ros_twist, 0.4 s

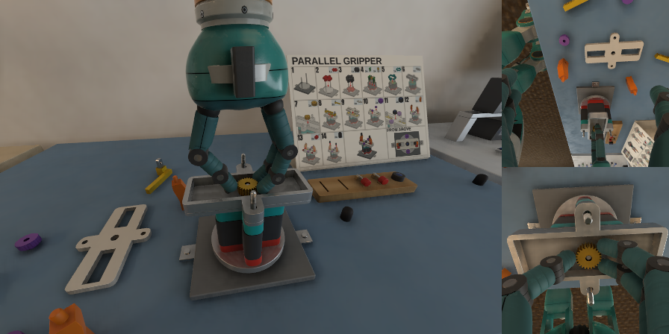R 377 -36 126, 0 -3 -100, 0 -100 3, 21, tips 0 -18 145, 12 19 146, -12 20 146. L 344 254 224, 0 -30 -95, 100 -7 3, 126, tips 0 75 145, 12 -74 147, -12 -74 147. Base. Head -9 30. Camera 197 -15 250, 85 -14 -51, -16 -99 0

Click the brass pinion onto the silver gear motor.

right_twist: {linear: {x: -0.002, y: 0.001, z: 0.034}, angular: {x: 0.07, y: -0.01, z: 0.00}}
right_gripper: {position: 0.023}
right_thumb: {thumb_x: 0.000, thumb_y: -0.003, thumb_z: 0.000}
right_index: {index_x: 0.000, index_y: 0.000, index_z: 0.000}
right_middle: {middle_x: 0.000, middle_y: 0.000, middle_z: 0.000}
left_twist: {linear: {x: 0.000, y: 0.000, z: 0.000}, angular: {x: 0.00, y: 0.00, z: 0.00}}
left_gripper: {position: 0.126}
left_thumb: {thumb_x: 0.000, thumb_y: 0.000, thumb_z: 0.000}
left_index: {index_x: 0.000, index_y: 0.000, index_z: 0.000}
left_middle: {middle_x: 0.000, middle_y: 0.000, middle_z: 0.000}
cmd_vel: {linear: {x: 0.000, y: 0.000}, angular: {z: 0.000}}
head: {pan: 0.00, tilt: 0.00}
